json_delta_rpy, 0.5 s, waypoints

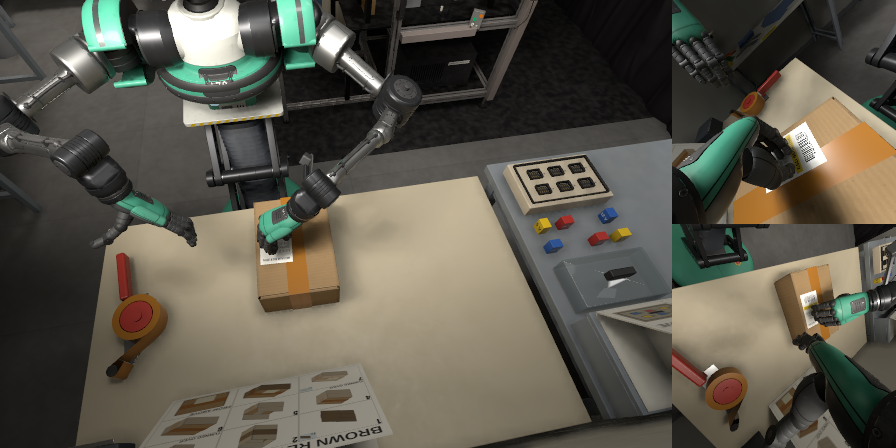R 515 -168 1044, 48 -35 -81, -22 84 -50, 96, tips 15 -36 106, 21 130 107, 4 131 108, -13 130 104, -31 125 84. L 470 91 921, 0 0 -100, 2 100 0, 12, tips 15 -33 125, 21 -60 125, 4 -61 125, -12 -61 122, -27 -63 109. Base. Camera 919 147 1711, -50 9 -86, 17 99 0

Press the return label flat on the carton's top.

{"right": {"position": {"x": 0.2, "y": 0.1, "z": 0.5}, "thumb": {"thumb_x": 0.1, "thumb_y": 0.5, "thumb_z": 0.7}, "index": {"index_x": -0.1, "index_y": -0.5, "index_z": 0.6}, "middle": {"middle_x": 0.1, "middle_y": 0.2, "middle_z": -0.4}, "ring": {"ring_x": 0.1, "ring_y": -0.7, "ring_z": 0.7}, "little": {"little_x": 0.2, "little_y": -0.2, "little_z": 0.1}}, "left": {"position": {"x": 34.5, "y": -0.9, "z": -1.2}, "rotation": {"roll": -0.2, "pitch": 0.0, "yaw": 0.1}, "thumb": {"thumb_x": -0.3, "thumb_y": 0.9, "thumb_z": 0.6}, "index": {"index_x": 0.0, "index_y": 0.1, "index_z": 0.0}, "middle": {"middle_x": 0.0, "middle_y": 0.1, "middle_z": 1.0}, "ring": {"ring_x": 0.0, "ring_y": 0.1, "ring_z": 0.0}, "little": {"little_x": -0.1, "little_y": 0.1, "little_z": 0.0}}, "base": {"forward": 0.1, "left": 0.0, "turn_left": 0.0}}
